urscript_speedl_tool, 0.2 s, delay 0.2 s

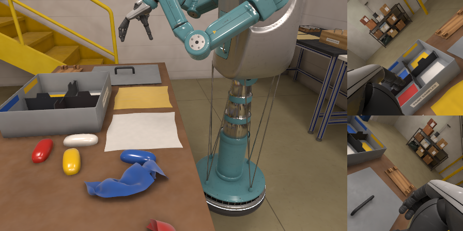R -188 181 1571, 0 100 -1, -98 0 -22, 31, tips 15 23 125, 21 70 126, 4 70 125. L -154 198 1048, 0 100 0, 99 0 13, 96, tips 15 12 123, 21 -106 124, 4 -106 125. Base. Camera 510, 0 48 88, 100 0 0

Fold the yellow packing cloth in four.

speedl(in_tool([0.095, 0.014, 0.051, 0.00, 0.00, 0.07]), a=5) # right
rq_move(119) # right
set_thumb([0.000, -0.035, 0.000]) # right
set_index([0.000, 0.035, 0.000]) # right
set_middle([0.000, 0.038, 0.000]) # right
speedl(in_tool([-0.006, 0.004, 0.059, 0.00, 0.00, 0.00]), a=5) # left
rq_move(46) # left
set_thumb([0.000, -0.054, 0.004]) # left
set_index([0.000, 0.053, 0.004]) # left
set_middle([0.000, 0.046, 0.000]) # left
set_base([0.000, 0.000, 0.00])
